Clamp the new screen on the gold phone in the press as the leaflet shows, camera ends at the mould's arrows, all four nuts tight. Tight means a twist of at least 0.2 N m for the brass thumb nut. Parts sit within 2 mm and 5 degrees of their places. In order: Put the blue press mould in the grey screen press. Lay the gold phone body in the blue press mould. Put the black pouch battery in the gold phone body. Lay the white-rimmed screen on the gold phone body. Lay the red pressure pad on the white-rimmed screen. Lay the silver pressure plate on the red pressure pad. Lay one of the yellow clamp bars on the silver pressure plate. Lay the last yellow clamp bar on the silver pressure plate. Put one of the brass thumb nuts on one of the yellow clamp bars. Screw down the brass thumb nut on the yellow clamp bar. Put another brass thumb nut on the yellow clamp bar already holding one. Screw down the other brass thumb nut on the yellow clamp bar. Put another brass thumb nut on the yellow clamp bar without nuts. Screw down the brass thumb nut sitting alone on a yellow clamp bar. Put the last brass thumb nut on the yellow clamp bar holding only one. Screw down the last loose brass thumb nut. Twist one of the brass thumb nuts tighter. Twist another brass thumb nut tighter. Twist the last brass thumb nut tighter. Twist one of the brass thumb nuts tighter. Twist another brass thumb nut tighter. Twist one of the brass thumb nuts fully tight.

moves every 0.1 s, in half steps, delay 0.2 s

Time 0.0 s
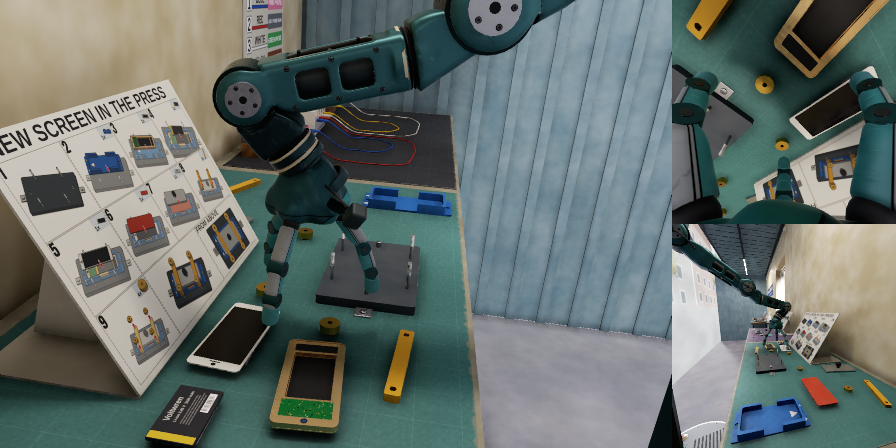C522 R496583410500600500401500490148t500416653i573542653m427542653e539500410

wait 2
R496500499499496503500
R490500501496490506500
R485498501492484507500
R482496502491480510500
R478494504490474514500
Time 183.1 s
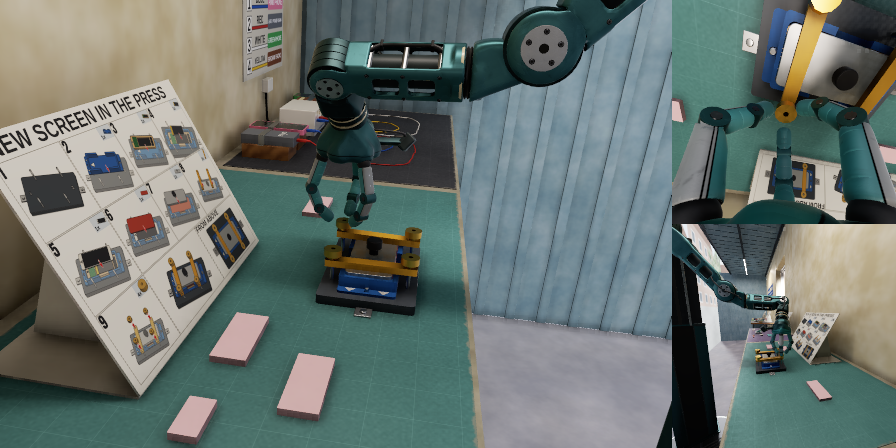C522 R509580467500600500462500408031t500478651i521512651m479512651e566511436

Rt500498501
Ri501500500
R500500500500498500500t500500501i499500500m502499500
R507500492500464500500t500504500i496498500m505497500
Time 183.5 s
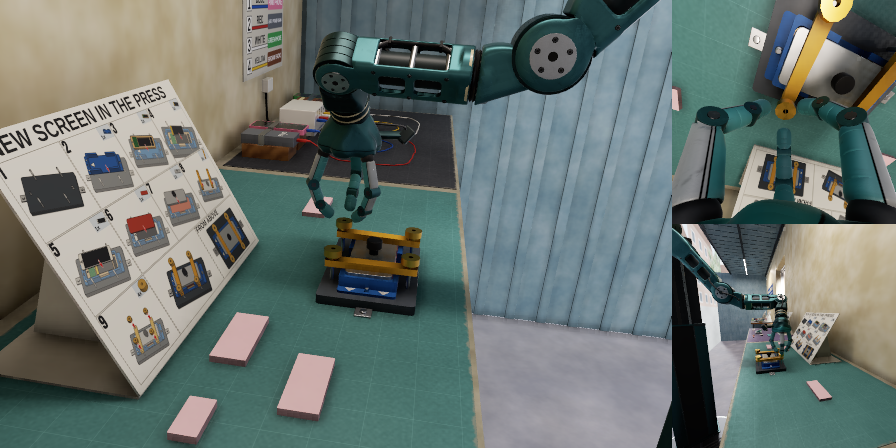C522 R509579467500600500469500405035t500474652i523513652m477513653e568513435

R516500486500418500500t500505500
R523500483500396500500t500505500i496498500m505497500
R523498483500390500500t500505500i496498500m505497500
R514502481500390500500t500505500i496498500m505497500
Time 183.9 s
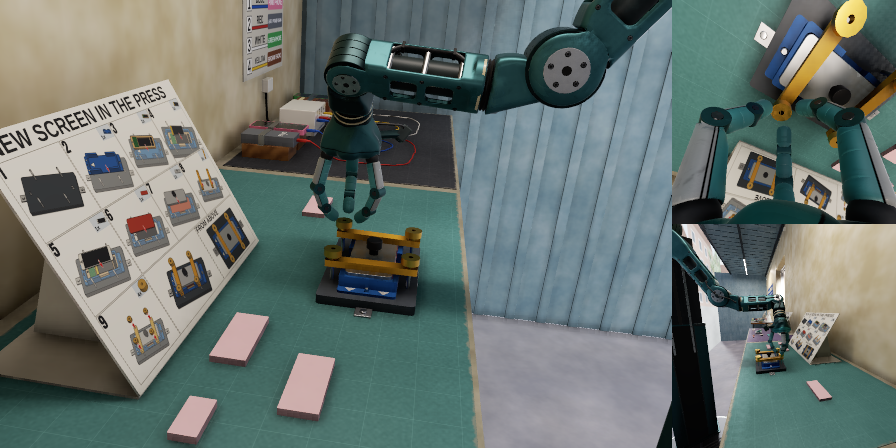C522 R510579465500600500499500400029t500477652i520512652m481511653e575518433

R501506475500394502500t500505500i496498500m505497500
R481512479500428502500t500505500i496498500m505497500
R465516491500472500500t500505500i496498500m505497500
R455512510t500505500i496498500m505497499
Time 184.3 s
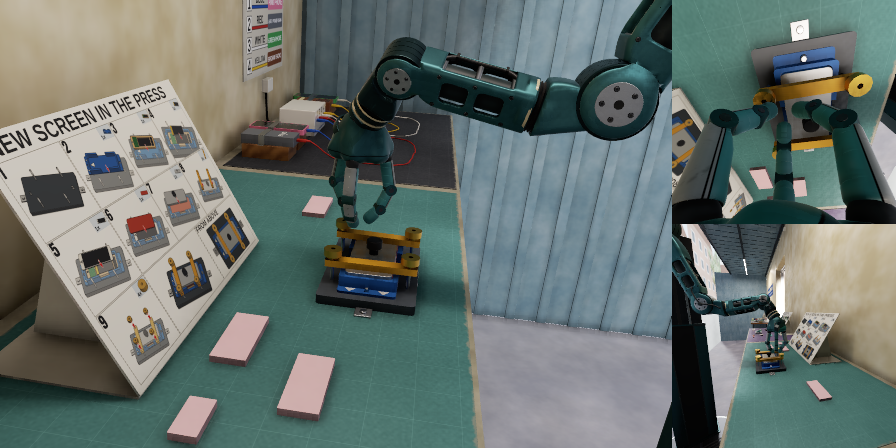C522 R513579460500600500573500431017t500483652i516509652m487508653e589526431

R451506529t500505500i496498500m505497499
R471500547t500505500i496498500m505497500
R500500566t500505500i498499501m504498500
R531502559t500505500i499499502
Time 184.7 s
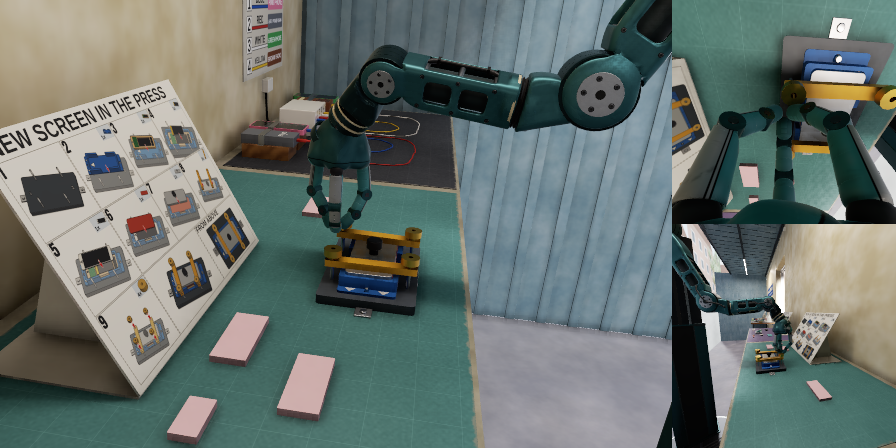C522 R504582460501600499581499441003t500490652i509505651m492504652e582522433

R550504543i499499502
R553502509500500500500t500503498i498499500
R553502470t500510495i492495495m510494494
R536502447t500519489i480489486m521488485
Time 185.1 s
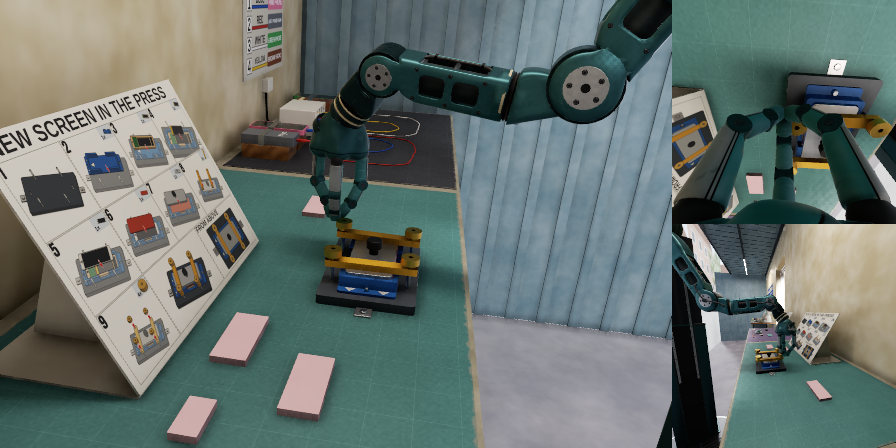C522 R507581473500600500581500441000t500492654i508504653m493504654e583522437

R513504438t500531478i467481469m533481468
R482502453t500534474i464479463m538478461
R452504467t500532475
R440504496t500532476i465480465
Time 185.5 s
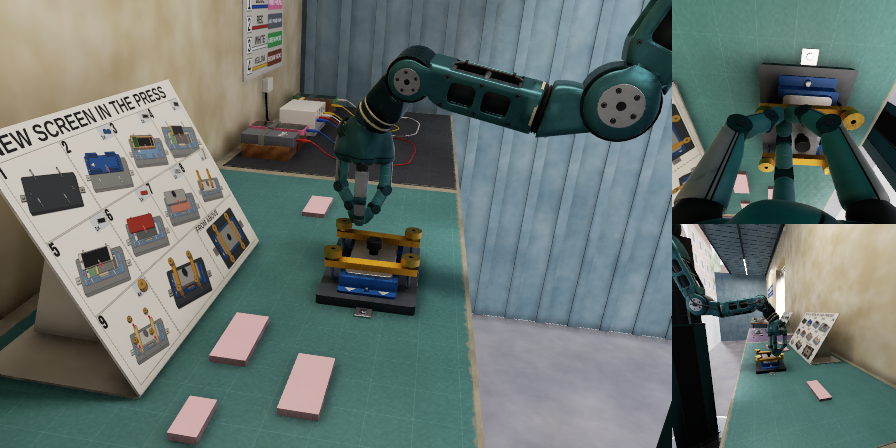C522 R516581465500600501581501441000t500494653i506503652m495503653e592526433

R439504521
R467504540
R500502557
R532502553
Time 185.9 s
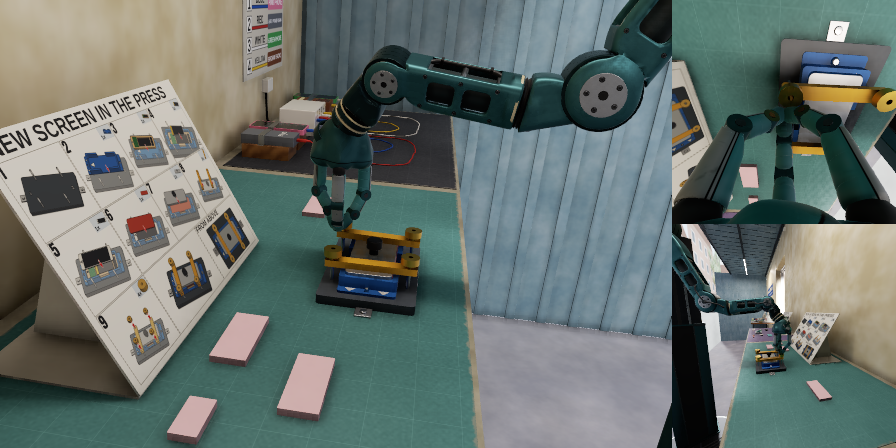C522 R505582461500600500581500441000t500494653i505503651m495503653e582522434

R552502542
R553500507
R547502472
R530504451
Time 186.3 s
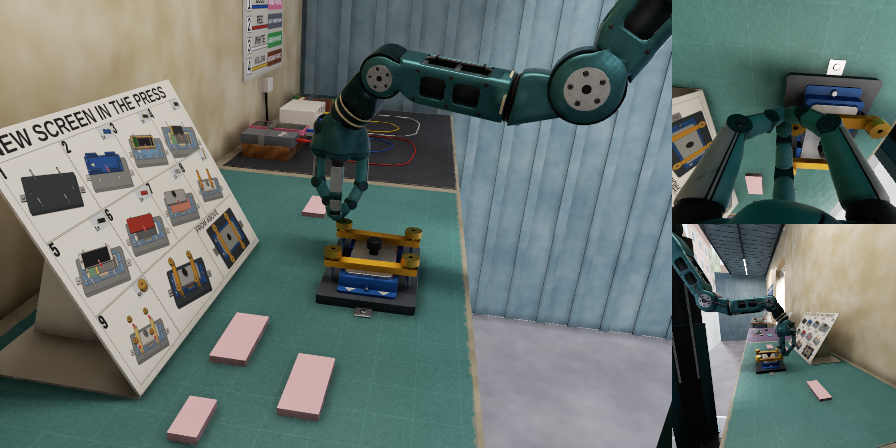C522 R508582473500600500581500441000t500494653i505503651m495503653e584522437

R511504438
R482502453
R450502468
R438502497
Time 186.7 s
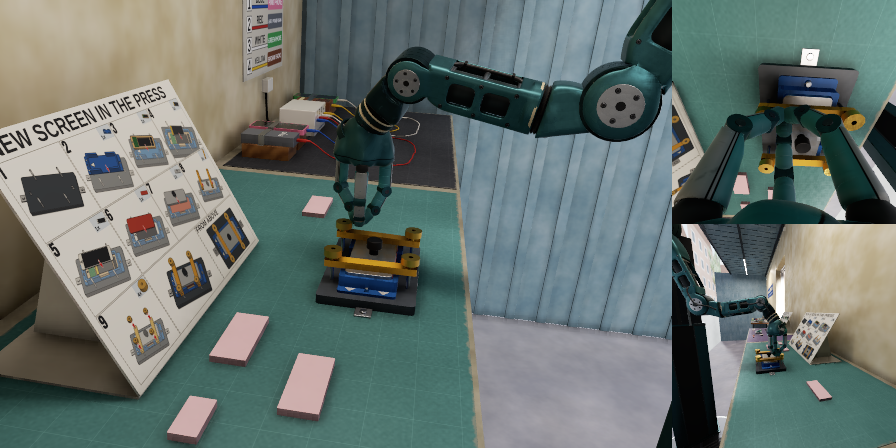C522 R515582467500600501581500441000t500494653i505503651m495503653e592526433

R435502520
R466506540
R501504553
R533502548
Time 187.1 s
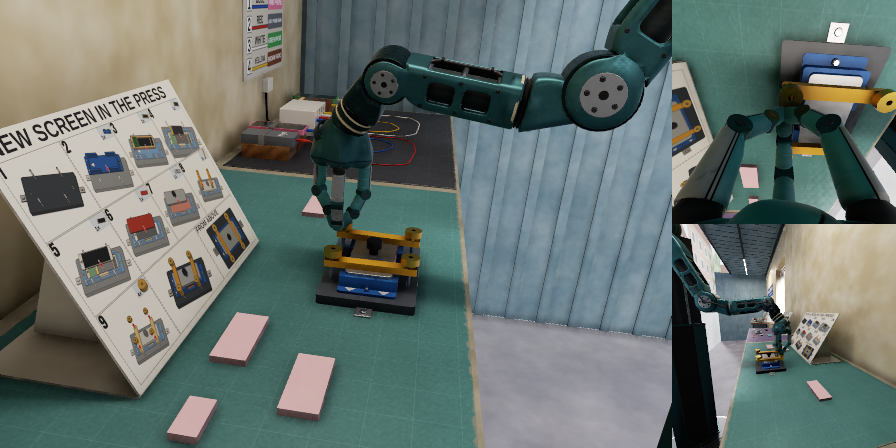C522 R505582462500600500581500441000t500494653i505503651m495503653e582522434

R551500540
R551500508
R547502472
R532504450
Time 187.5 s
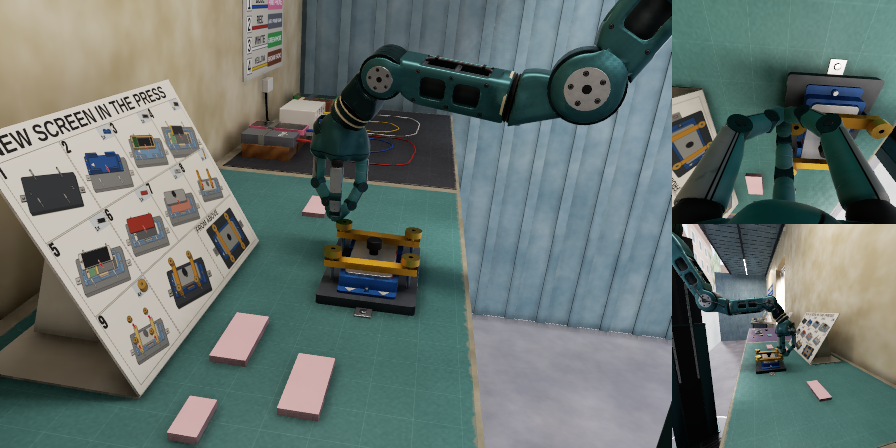C522 R507582472499600500581501441000t500494653i505503651m495503653e584522437

R513504438
R482500453
R450500468
R438500497
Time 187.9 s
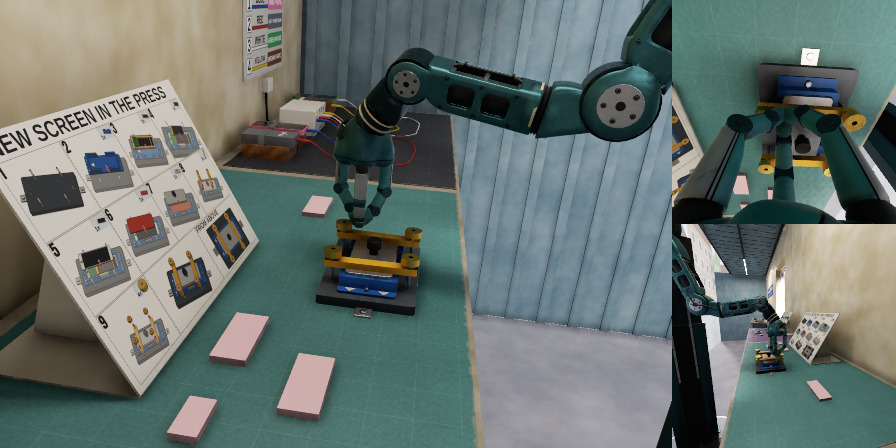C522 R516582465500600501580500441000t500494653i505503651m495503653e592526433

R433498522
R464500542
R498500558
R531502551
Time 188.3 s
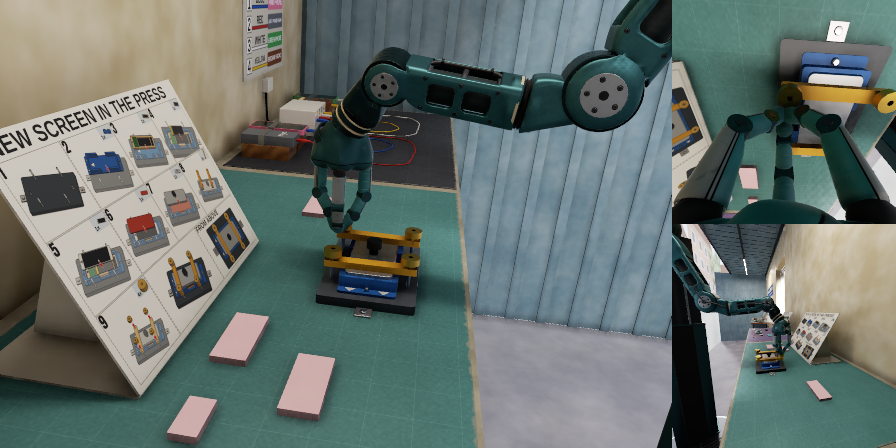C522 R505582461500600500581499441000t500494653i505503651m495503653e582522434

R551502538
R550500506
R547502472
R530504451
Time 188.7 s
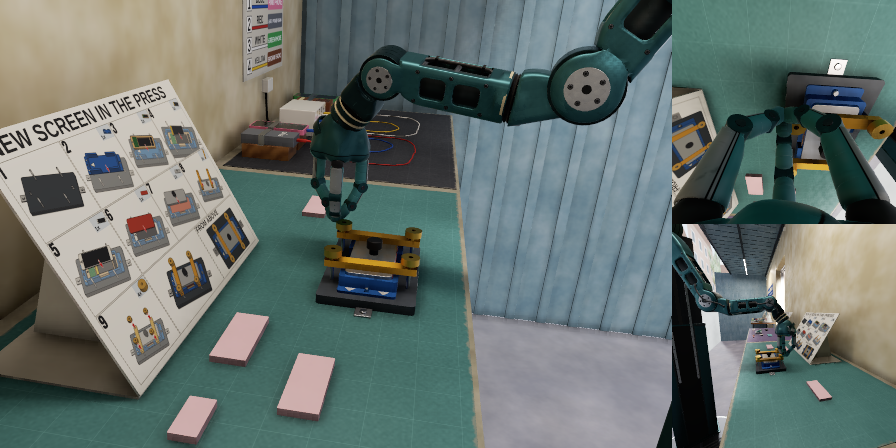C522 R507582472499600500581501441000t500494653i505503651m495503653e584522437

R511504438
R482502455
R452502467
R437504493
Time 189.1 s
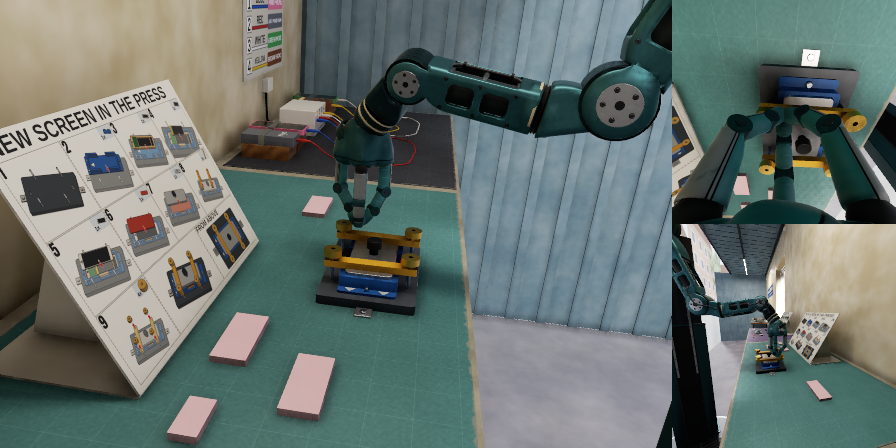C522 R515582466500600501580500441000t500495653i505503651m495503653e591526433

R434504518
R464506540
R499506551
R531504549
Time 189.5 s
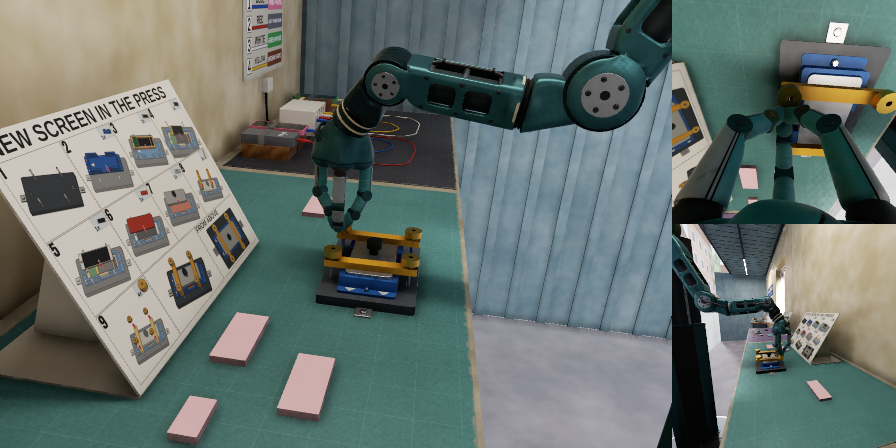C522 R505582462500600500581500441000t500494653i505503651m495503653e582522434

R549504539
R548500523
R542498505
R529496502
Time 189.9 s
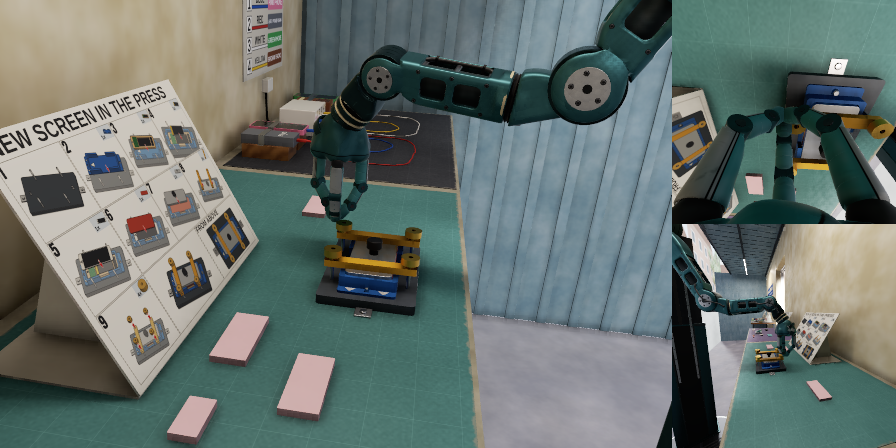C522 R507582472498600500581501441000t500494653i505503651m495503653e583522437

R513492501
hold
hold
hold
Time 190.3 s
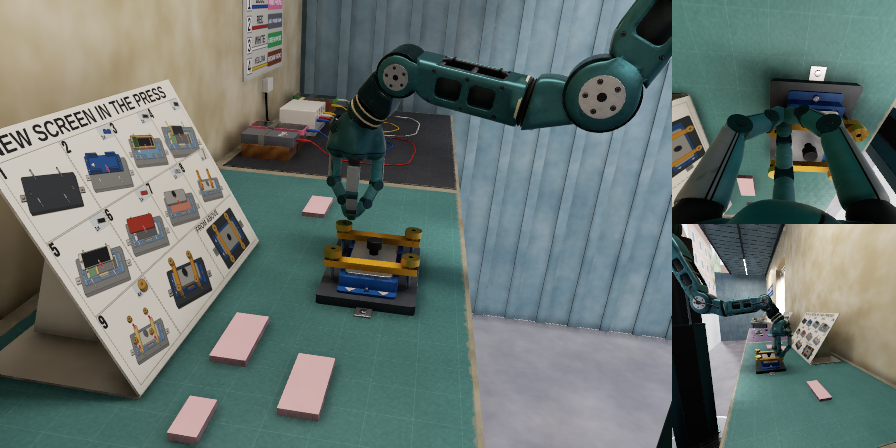C522 R513581473500600500581500441000t500494653i505503651m495503653e588524437

hold
R500500498
R500500500
hold
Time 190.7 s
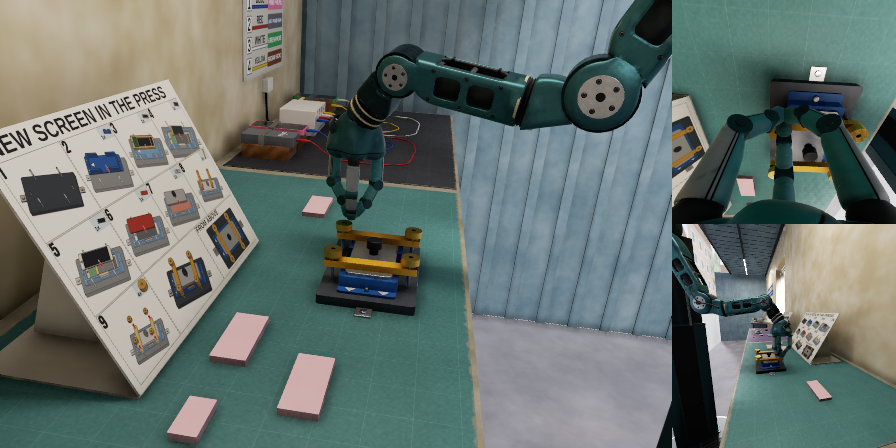C522 R512582473500600500581500441000t500494653i505503651m495503653e587524437

hold
hold
R497494497t500530477i468481469m536479464
R496488493t500514488i483490484m520488481
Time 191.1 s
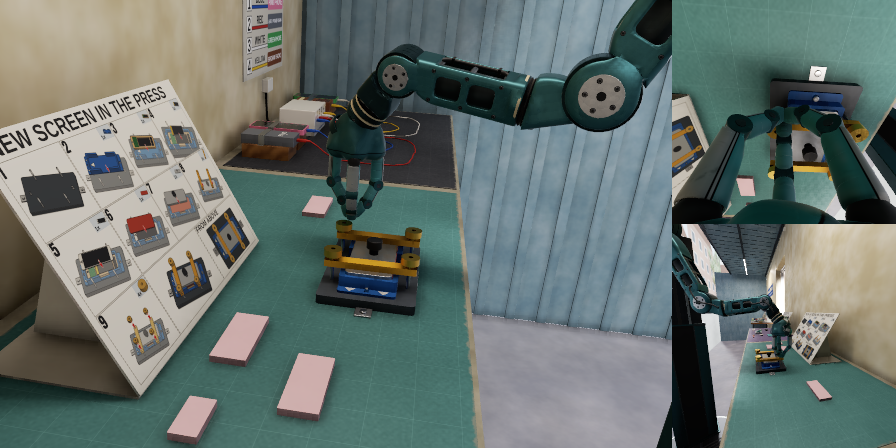C522 R512582473500600500581500441000t500494653i505503651m495503653e587524437

R496490489500496500500t500490498i506504498m495503496
R495496485500490500500t500480500i519511502m481511500
R489500476500488500500t500480502
R485502468500490500500
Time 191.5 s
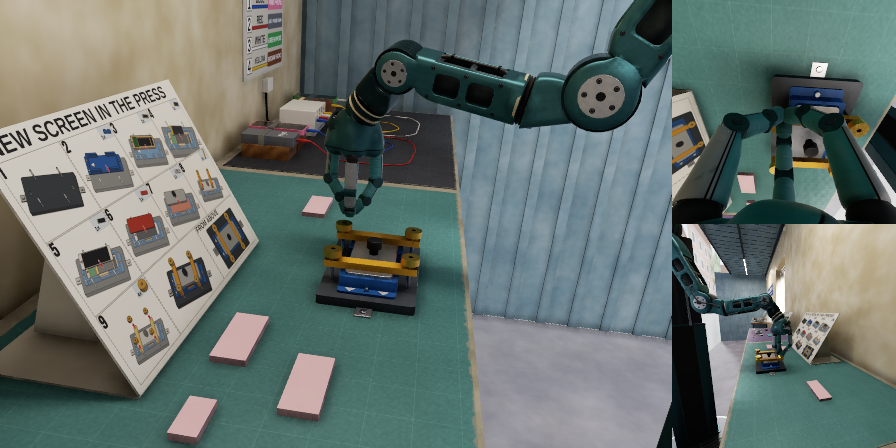C522 R511580472500600500581500442000t500492651i506504649m494504651e587524436

R489510476500494500500
R496518491
R500520500
R500516502
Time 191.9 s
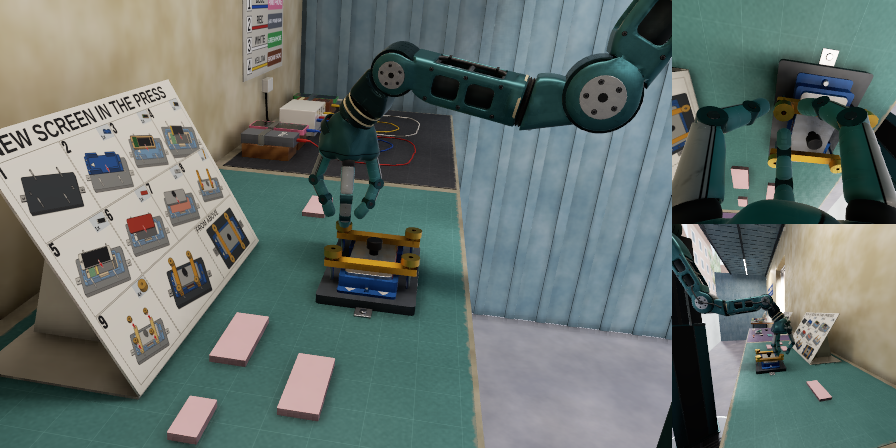C522 R509581466500600500585500448038t500472653i523514652m476514653e586524435

hold
R500502500
hold
hold
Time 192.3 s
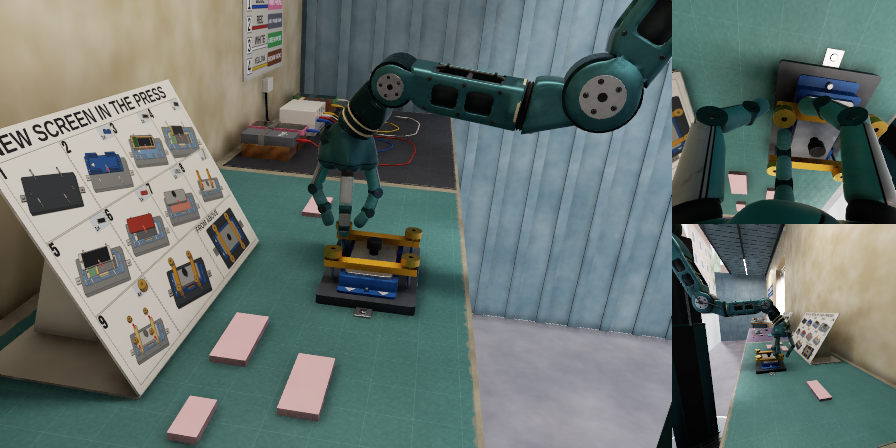C522 R509584466500600500585500448039t500472653i524514653m476514653e586524435

hold
hold
R502500502
hold
hold
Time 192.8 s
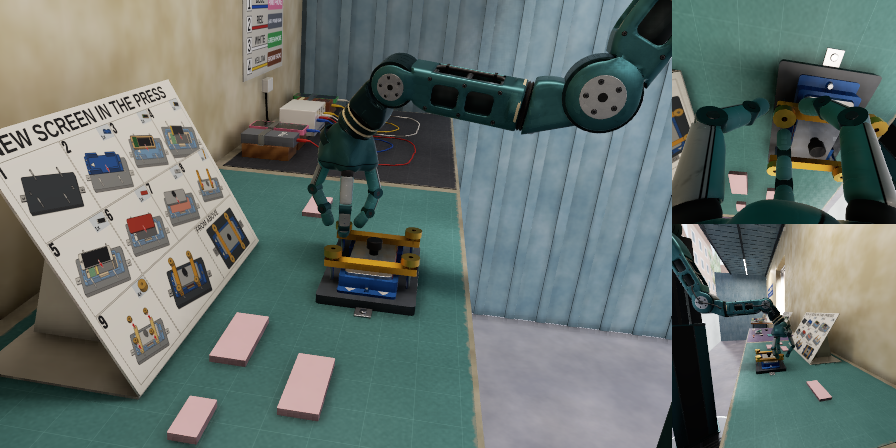C522 R509584466500600500585500448039t500472653i524514653m476514653e586524435

hold
Rt500506500i495497500m506497500
R500502502500504500500t500512500i490494500m510494500
Rt500513500i489494500m511493500
R498500502500504500500
R500500502500506500500t500508495i490494494m513493492
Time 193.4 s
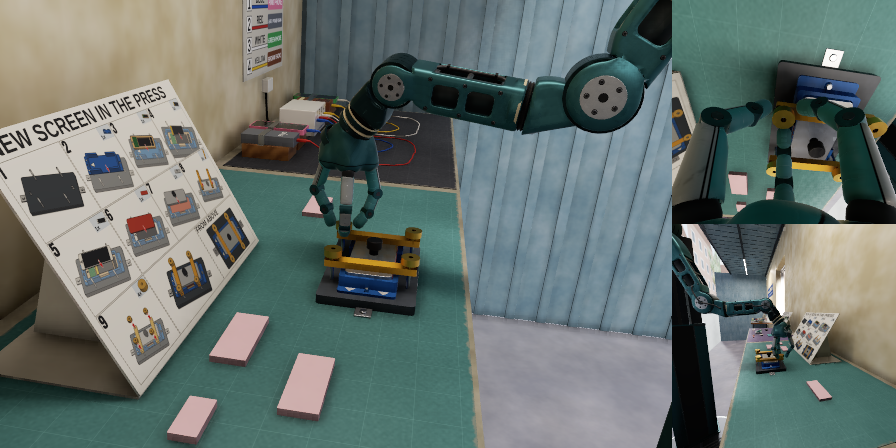C522 R509584466500600500585500447028t500478653i520511653m480511653e586524435

R500500500500510500500t500517488i479488484m525486482
R500500500500522500500t500526482i469483474m535480471
R498498500500536500500t500530480i467481471m537478468
R498496500500556500500i468482473
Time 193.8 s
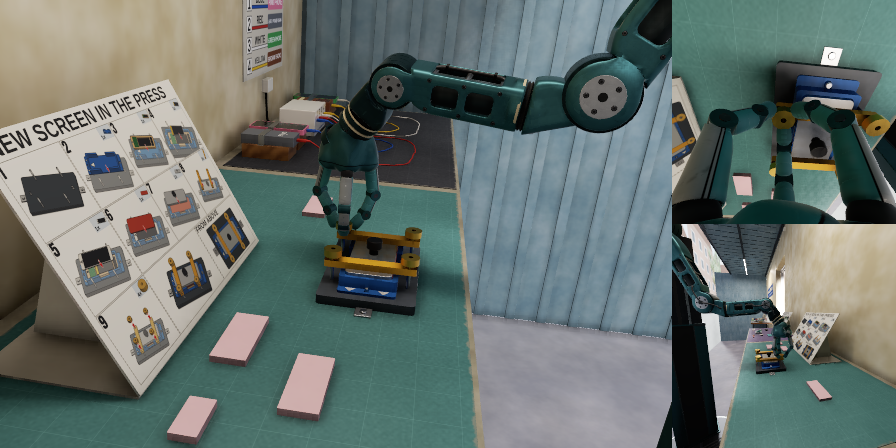C522 R509585466500600500582500443021t500481652i515509652m482510653e586524435

R498494500502572500500t500528482i468482474
R498496500502580500500i469482474
R496496501502584500500
R496496501500584500500
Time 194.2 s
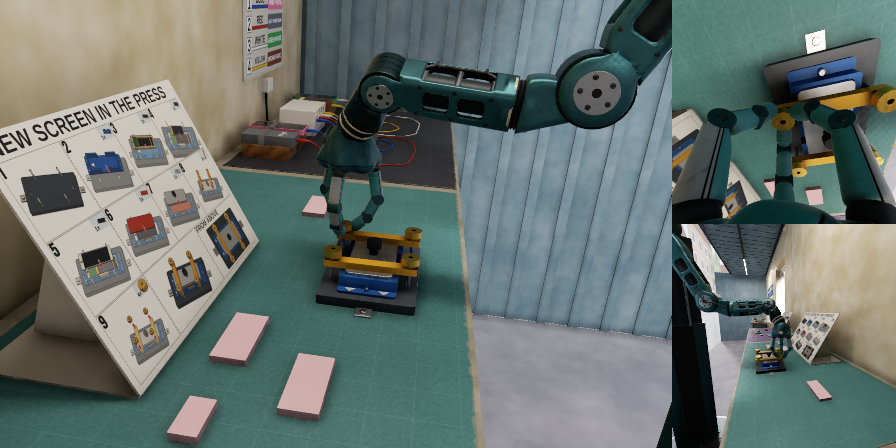C522 R510585467500600499554499416019t500483651i514508651m482510652e582522434

R498496500500582500500
R498496500502584500500t500526484i466481473m538478468
R498494500502578500500
R498494500502550500500
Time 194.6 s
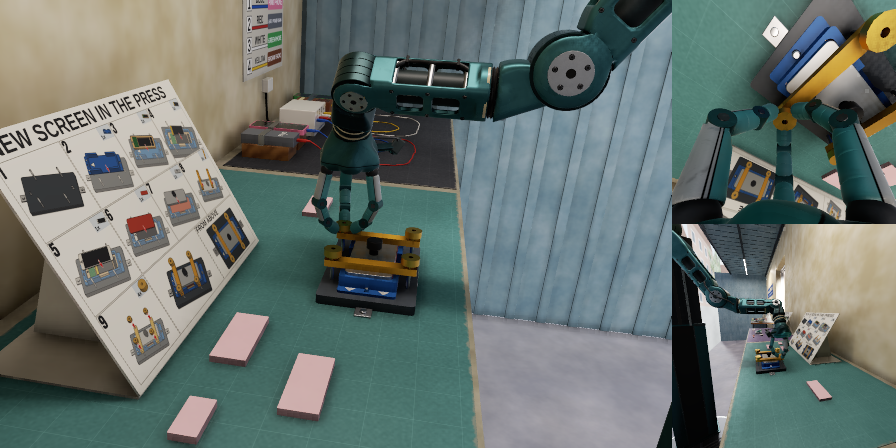C522 R509585467500600499496499400019t500484650i515509651m483510652e572516434

hold
hold
Ri466482473
Rt500520488i472485481m530483478
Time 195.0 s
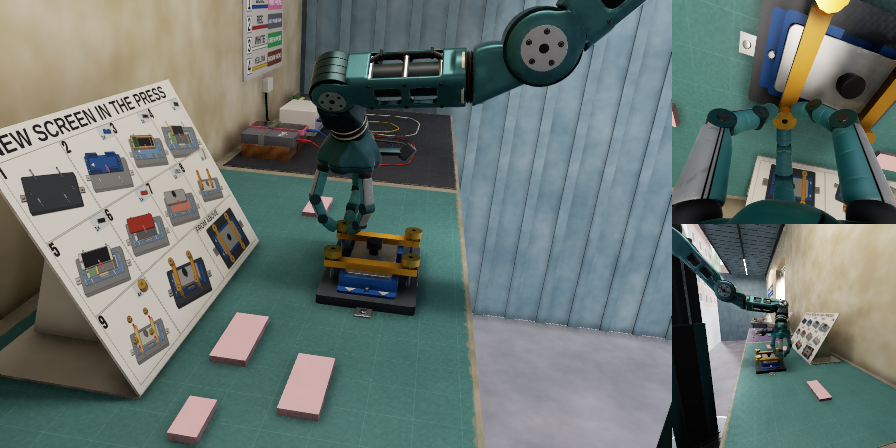C522 R509585466500600501460501408019t500484651i516509651m483510652e565511436

R498494502498500500500t500507497i490495495m511494495
R498494502498498500500t500499500i500500501m499500500
R498494502500496500500t500499500i501500500
R498496500500494500500t500499499i500500499m499501499
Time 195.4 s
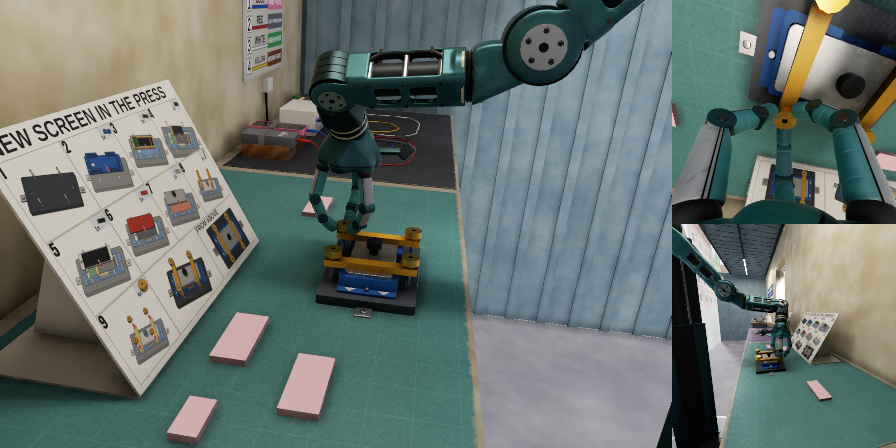C522 R509585466500600500461500408020t500483651i516509652m483510652e565510436

R500498500500494500500t500498500i500500499m498501500
R500498500500492500500t500494500i503502499m495503500
R500492500500484500500t500492501i505503499m495503500
R502486500500478500500i505503499
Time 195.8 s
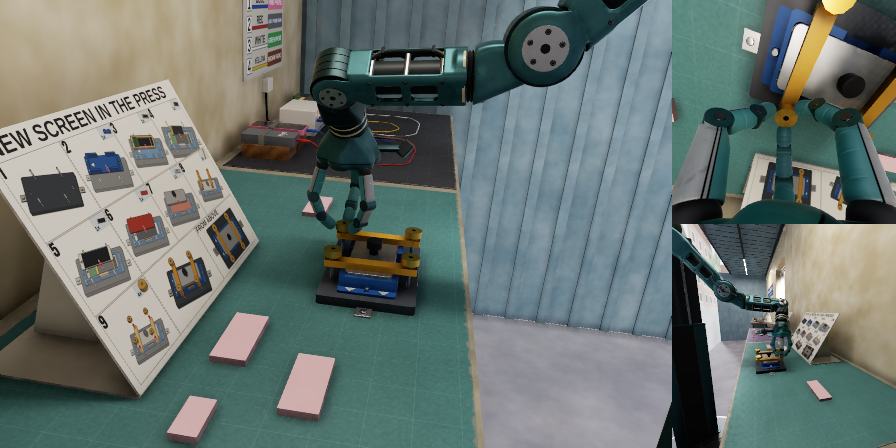C522 R509584467500600500464500407025t500481651i519511652m481511652e565511436

R502482500500476500500t500496501i503502500m498501500
R502480498500474500500i501501501
R500480490500470500500
R498484480500464500500
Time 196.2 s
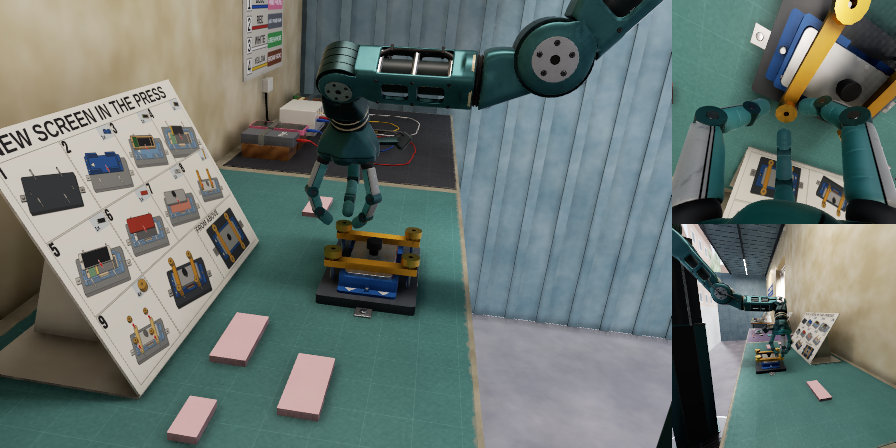C522 R509581467500600500479500402038t500473652i524514651m476514652e569514435

R493488467500448500500
R492494455500430500500
R493496446500416500500
R491498440500408500500
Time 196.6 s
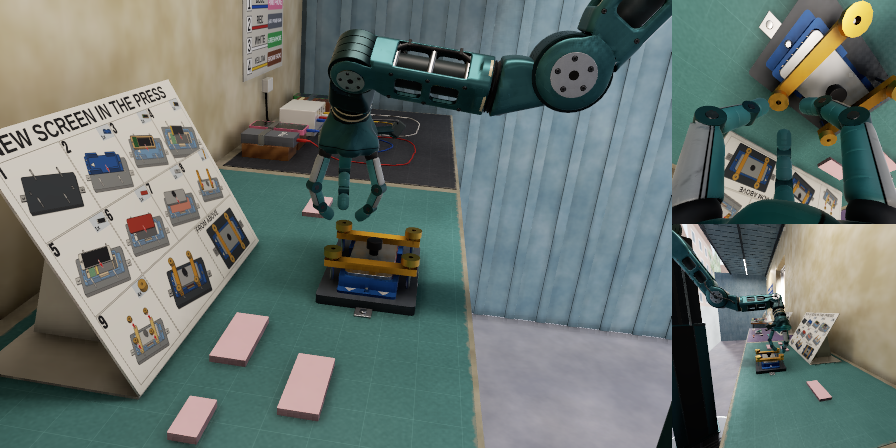C522 R509578464500600500502500400039t500472652i525514652m476514652e575518432

R491500439500406500500
R491506440500408500500
R492516451498422500500
R492526461498438500500
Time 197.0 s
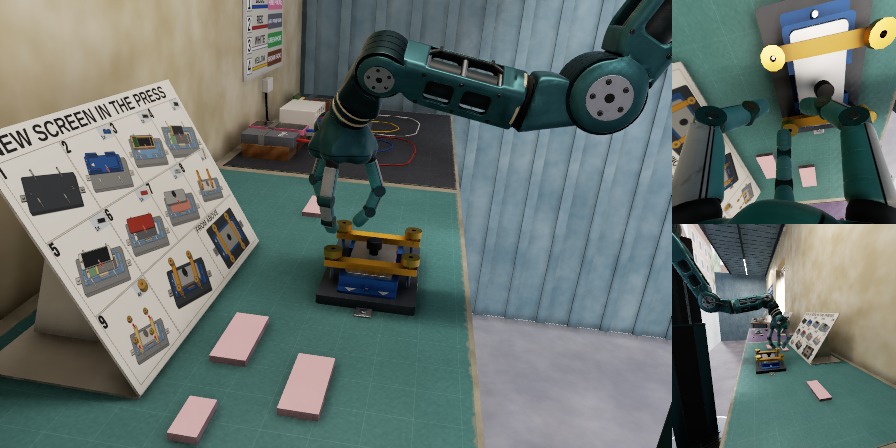C522 R506577450500600500569500428039t500472652i525514652m476514652e583523428

R497532478498464500500
R501532494
R502520500
R500506500
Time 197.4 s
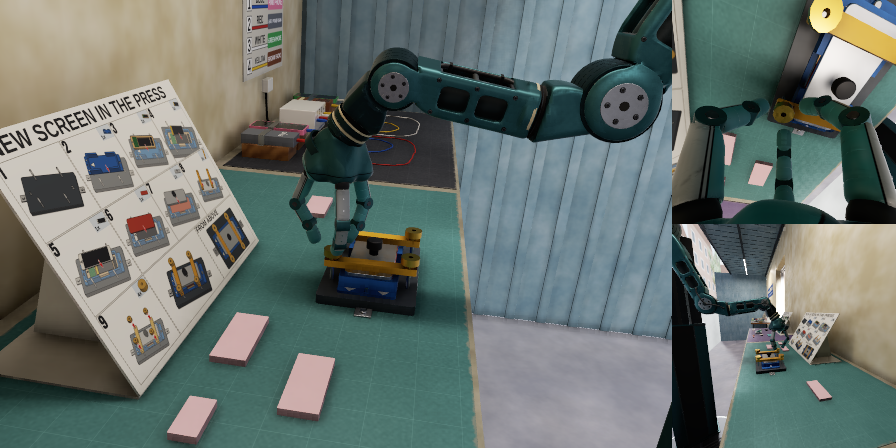C522 R505582441500600500594500467039t500472652i525514652m476514652e587525427

hold
hold
Rt500502500i498499500m502499500
R500502502500504500500t500508500i493496500m507496500
Rt500511500i490494500m510494500
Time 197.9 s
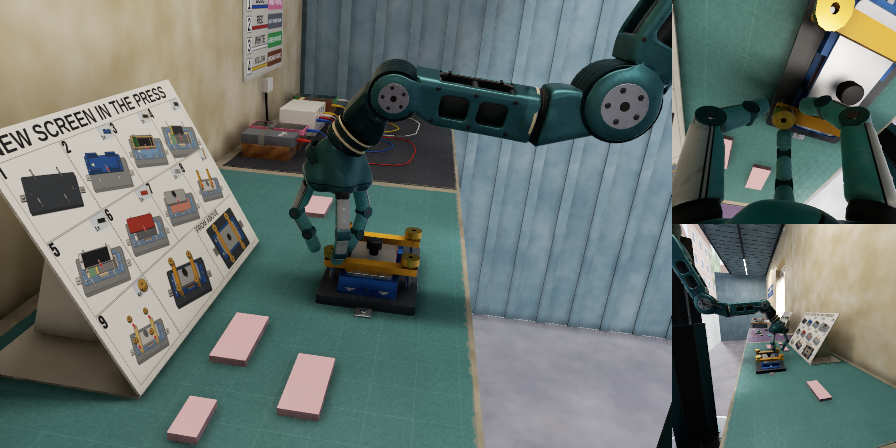C522 R505584441500600500594500467039t500472652i525514652m476514652e587525427

R500500500500504500500t500511500i490494500m510494500
R500498500500508500500t500503500i497498499m501499499
R500498502500512500500t500509494i488493492m515491491
R498500502500520500500t500518489i478487484m526485482
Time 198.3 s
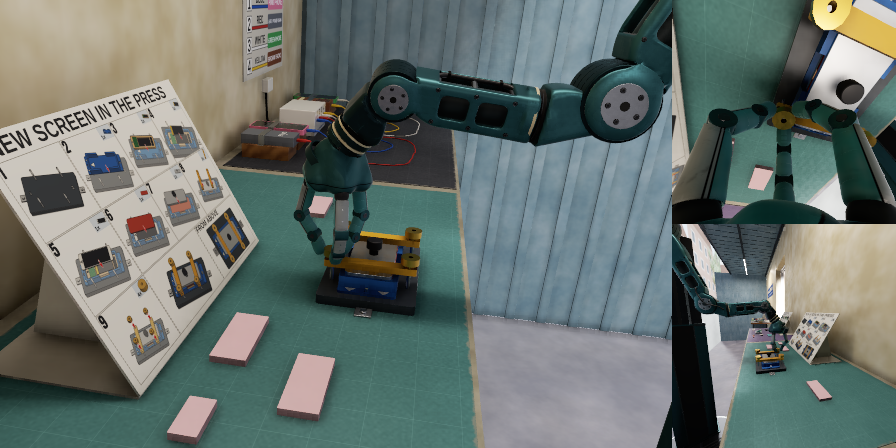C522 R505584441500600500593500464023t500481653i516510653m481511654e587525427

R498498500502534500500t500521487i476486482m529483480
R500496500502554500500t500519489i476487484m528484481
R500496500500572502500
R498496502500580502500m527484482
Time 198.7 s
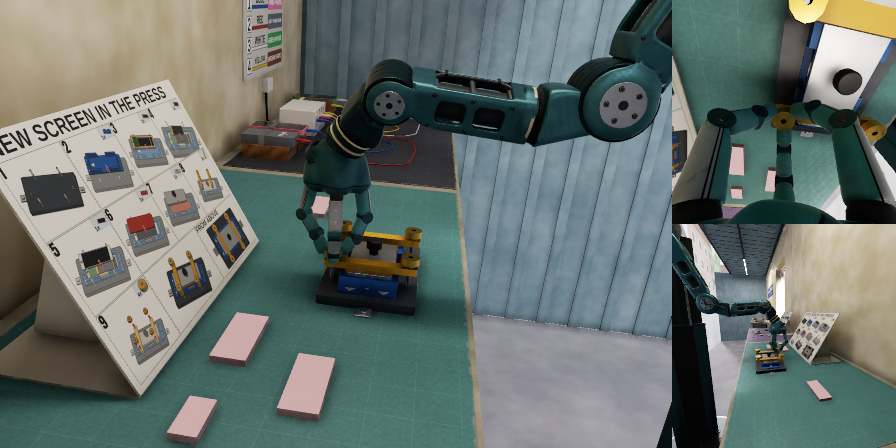C522 R505585441501600500586499449020t500482651i515509651m482510652e586524426

R498496502500582500500
R498496500500582500500t500521488i473485481m530482478
R496496501502582500500t500524485i470483477m533480474
R497496503500582500500t500527482i467481473m536479470
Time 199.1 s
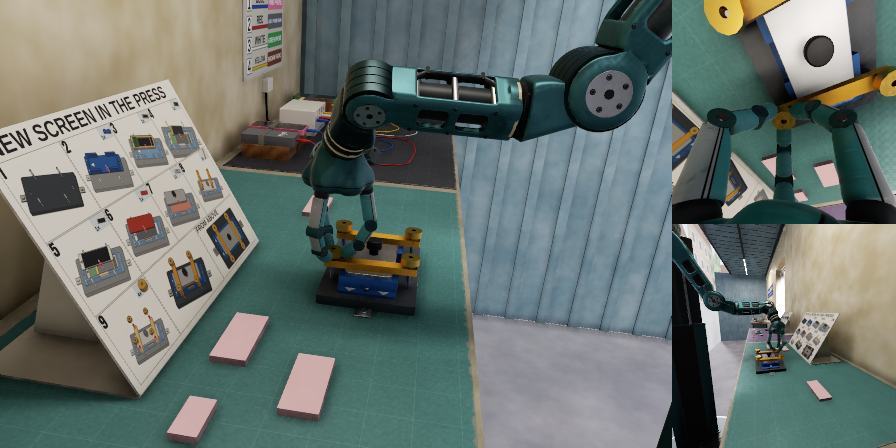C522 R505585441500600499538500407020t500483651i515509651m483510652e579521424

R497496503500576500500t500527483
R497496503500548500500
R497496503500518500500
hold
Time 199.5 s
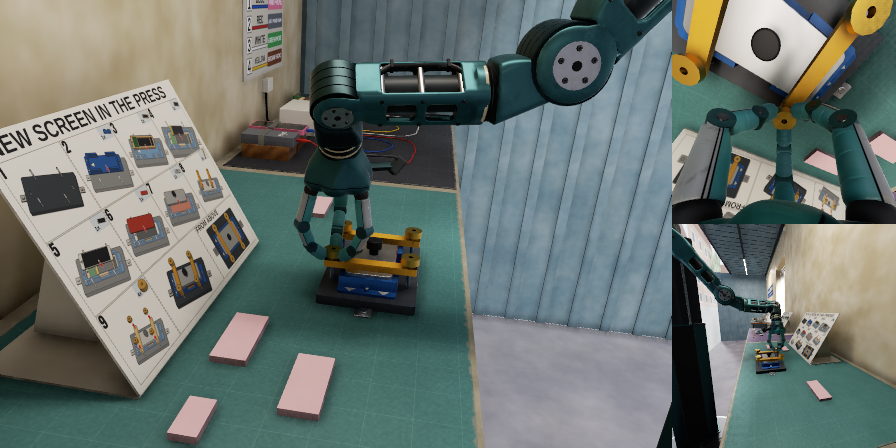C522 R505585441500600500483500402019t500483650i515509651m483510651e568514423

hold
R497494505500498500500t500514493i481490489m520488488
R497492503500494500500t500500499i499500500m501500500
R497494503500492500500t500499500i501500500m499500500
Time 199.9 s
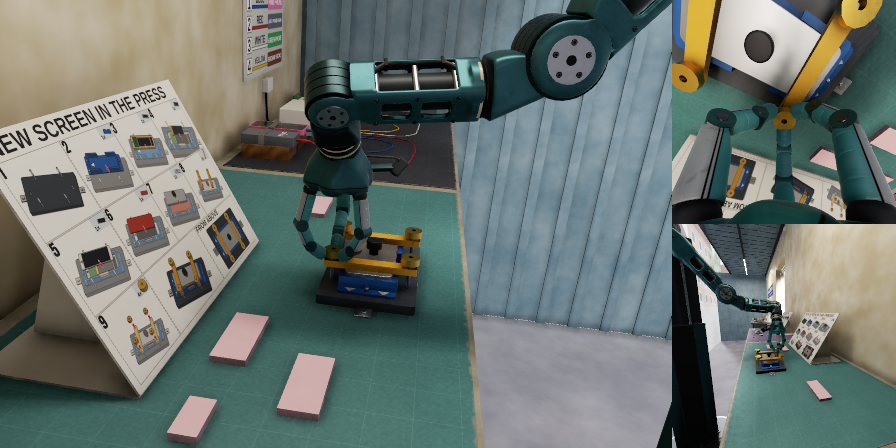C522 R505585441500600500479500402019t500483651i515509651m483510651e566513423

R498496502498492500500t500499500m499501500
R500498502498494500500t500498500i499500499m499501500
R500496500500492500500t500497500i499500499m498501500
R500490500500484500500t500493501i504502499m495503500
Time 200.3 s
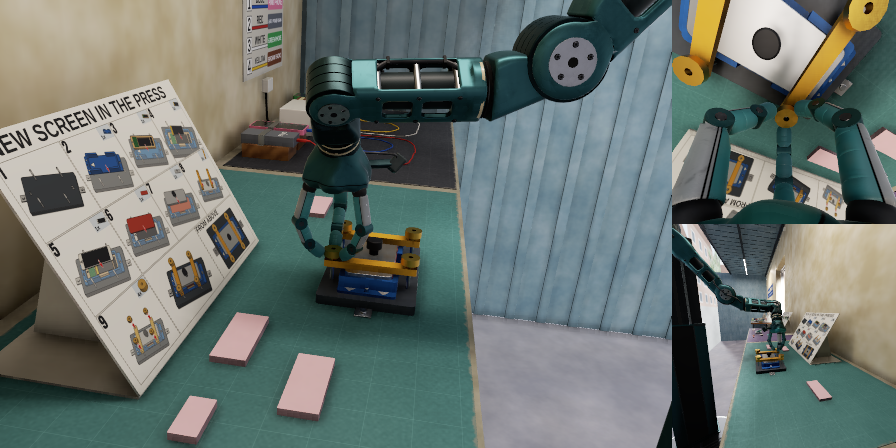C522 R505584441500600500484500401025t500481651i519511653m481511652e567513423

R500486500500478500500t500493501i505503499
R500482500500474500500i505503500
R504482499500474500500t500497501i503502501
R512482498500474500500
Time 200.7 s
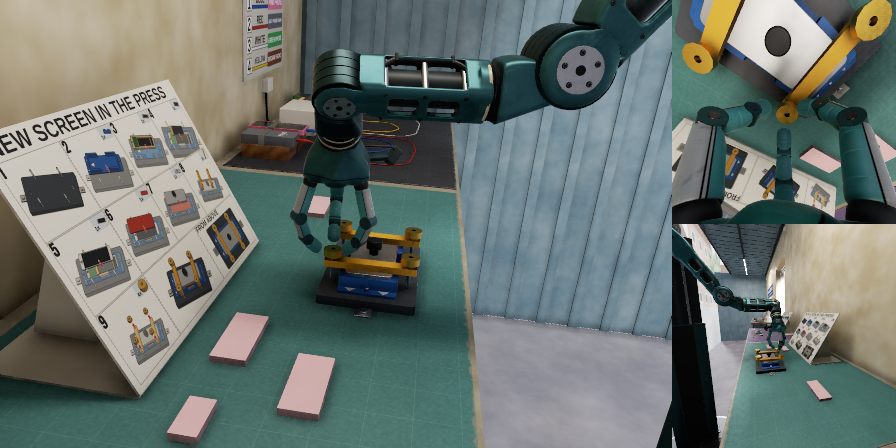C522 R504581441500600500497500400036t500474652i523513652m477513652e569515423

R522484495500470500500
R535488493500456500500
R549492492500440498500i499500500
R561496491500426500500
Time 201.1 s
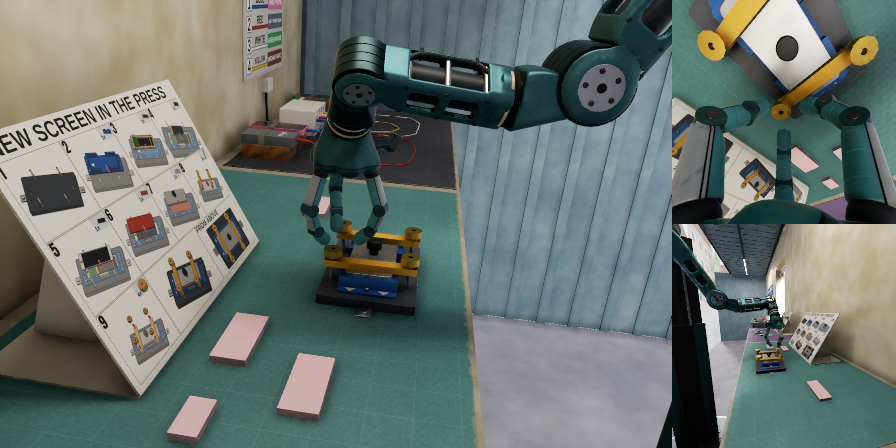C522 R508577441500600500520500402040t500472652i525515653m476514652e576519423

R569498489498418500500
R571502489500416500500
R567506490500420500500
R553518491500434500500
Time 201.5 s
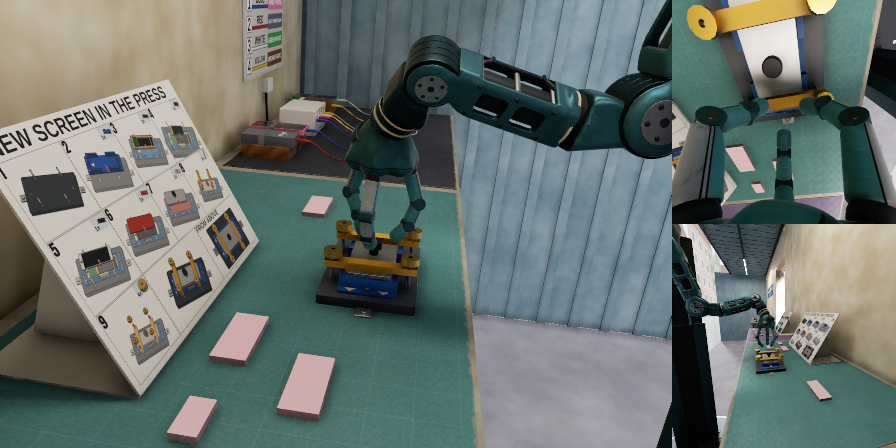C522 R522577438500600500570500429039t500472652i525514652m476514652e596528424

R538530494500452500500
R520532498500474500500
R506528499
R502516500
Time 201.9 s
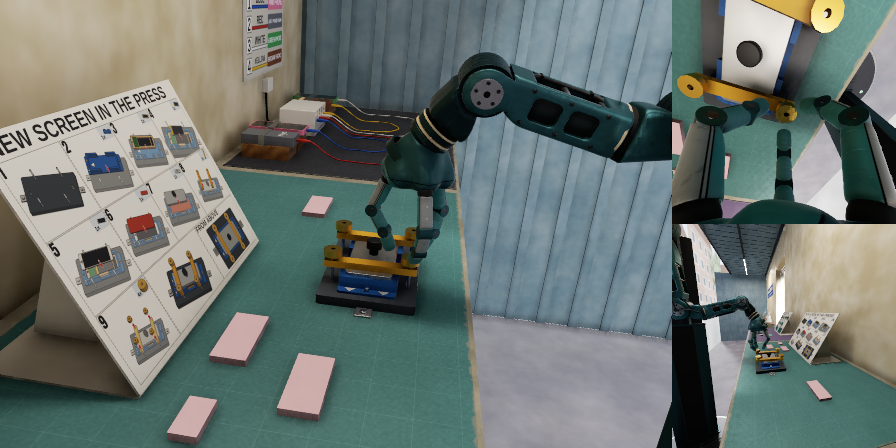C522 R532581436500600500594500466039t500472652i524514652m476514652e613531424

R500506500
hold
hold
R500500502500502500500t500503500i498499500m502499500
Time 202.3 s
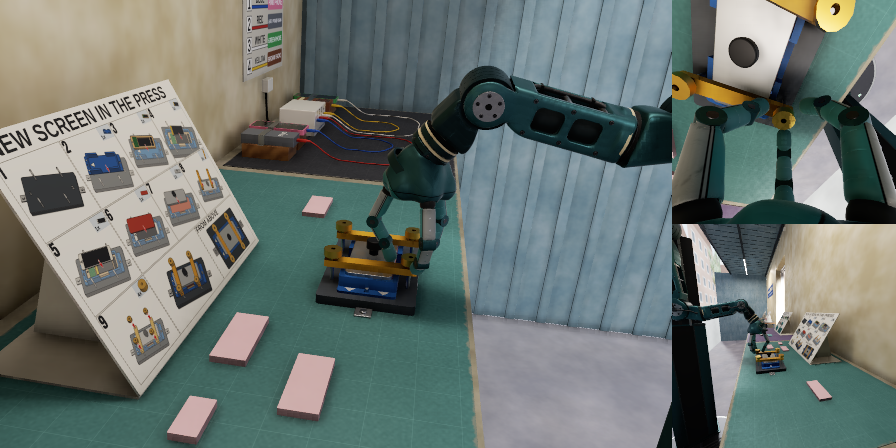C522 R532584436500600500594500467039t500472652i524514652m476514652e615531424

R500502502500504500500t500508500i493496500m507496500
R500502500500504498500t500512500i490494500m510494500
R500500498500504498500t500512500i489494500m510494500
R498498500500506500500t500503499i497498498m504498498
R500500502500510500500t500510493i487493491m515491490
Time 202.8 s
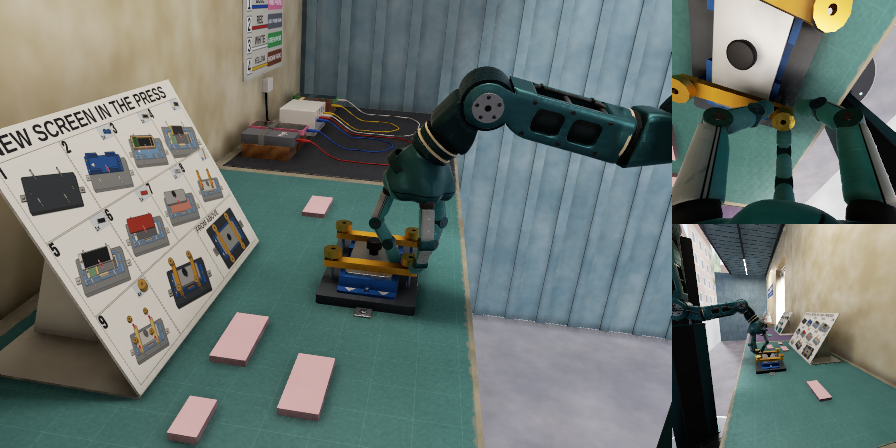C522 R532584436500600500594500465027t500480653i519511653m480511653e614531424

R500500502500522500500t500518488i477487483m526485482
R500498500500534500500t500521488i476486483m528484481
R500496500500554500500t500523487i474485481m531482478
R500496500500572500500t500519489i477487485m527484482
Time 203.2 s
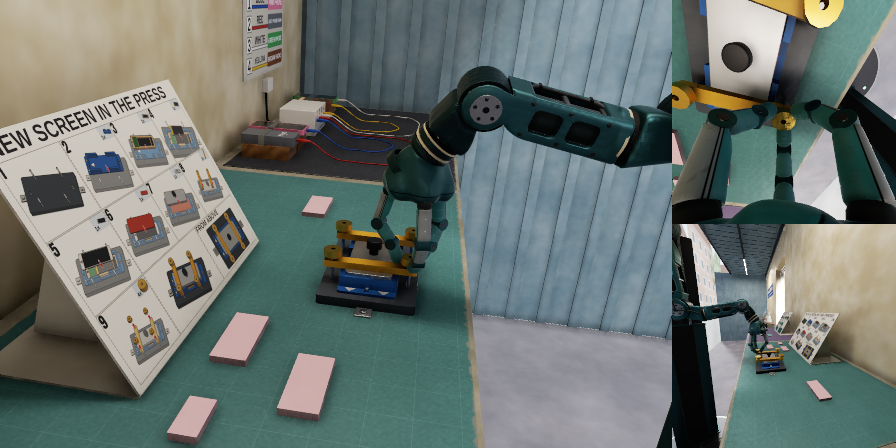C522 R532585436500600500590499456020t500482651i515509651m482510652e614531424

R498496500502580500500
R498496500502582500500
R498496500500582502500t500522487i473485481m530482478
R498496502500582500500t500525485i470483477m533481475
